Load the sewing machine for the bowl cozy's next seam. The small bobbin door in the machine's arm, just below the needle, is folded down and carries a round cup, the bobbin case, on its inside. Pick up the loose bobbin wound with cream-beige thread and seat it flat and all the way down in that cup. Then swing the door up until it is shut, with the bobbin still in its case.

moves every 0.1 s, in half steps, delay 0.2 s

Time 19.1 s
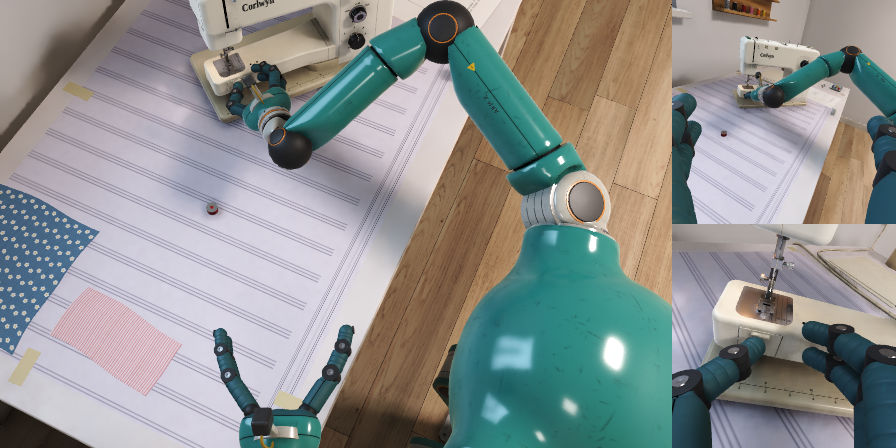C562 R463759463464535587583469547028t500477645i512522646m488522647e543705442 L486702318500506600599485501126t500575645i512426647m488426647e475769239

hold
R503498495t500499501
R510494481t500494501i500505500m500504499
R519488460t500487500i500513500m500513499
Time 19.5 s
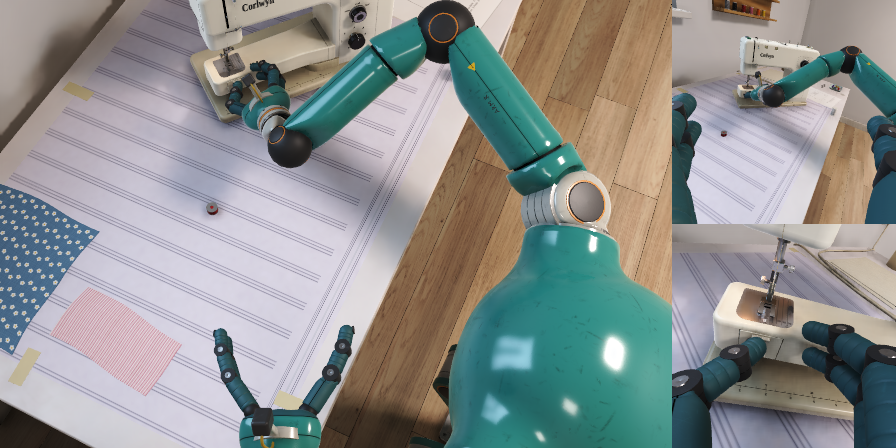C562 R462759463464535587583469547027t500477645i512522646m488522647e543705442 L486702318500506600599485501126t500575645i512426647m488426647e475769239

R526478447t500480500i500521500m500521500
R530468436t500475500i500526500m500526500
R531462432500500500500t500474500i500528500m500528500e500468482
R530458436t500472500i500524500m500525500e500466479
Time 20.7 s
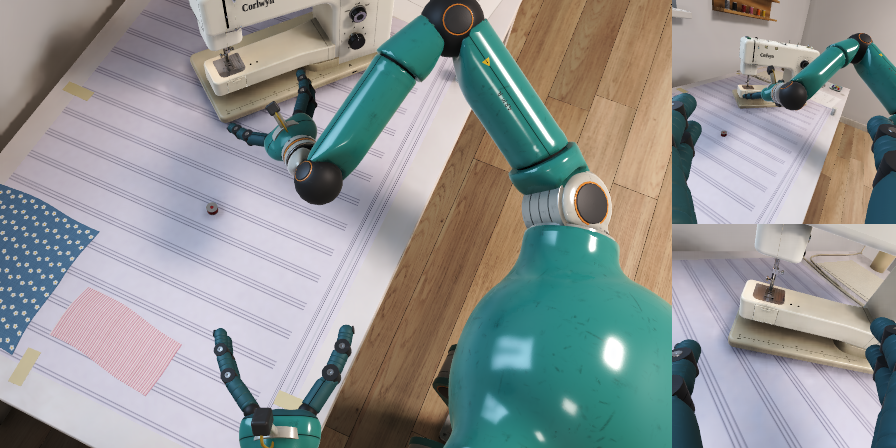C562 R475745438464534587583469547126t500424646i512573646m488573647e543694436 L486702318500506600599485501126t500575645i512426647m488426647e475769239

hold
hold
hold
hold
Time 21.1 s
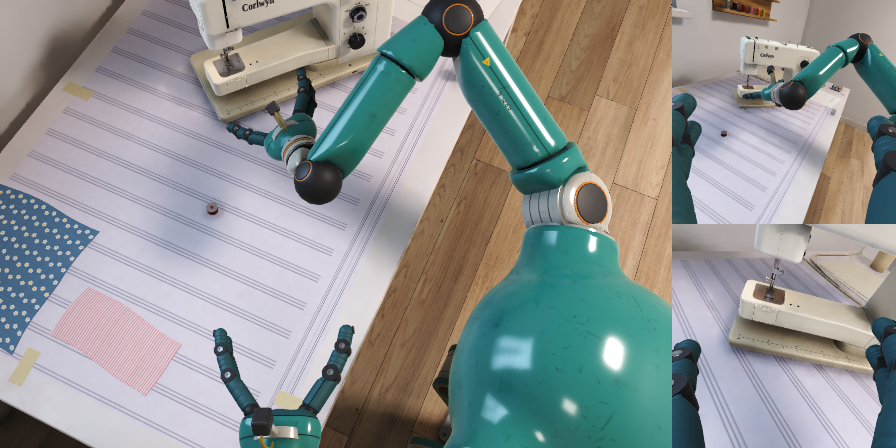C562 R474745439464534587583469547126t500425646i512574647m488573647e543694436 L486702318500506600599485501126t500575645i512426647m488426647e475769239

hold
hold
hold
hold
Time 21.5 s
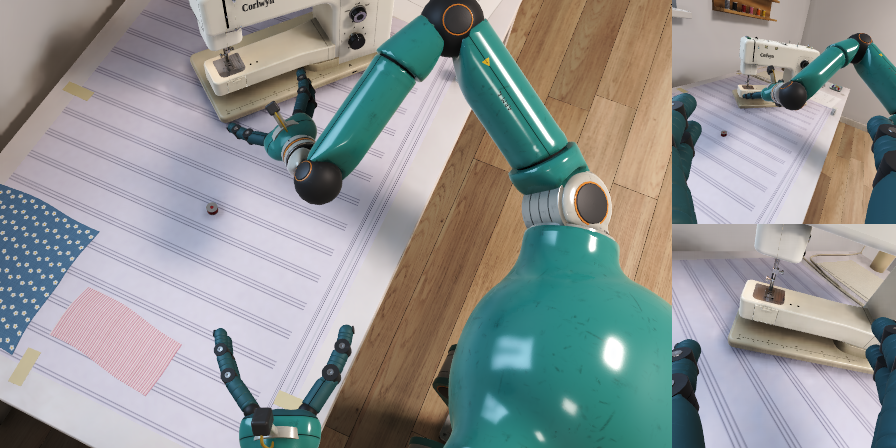C562 R474745439464534587583469547126t500425646i512574647m488573647e543694436 L486702318500506600599485501126t500575645i512426647m488426647e475769239

done
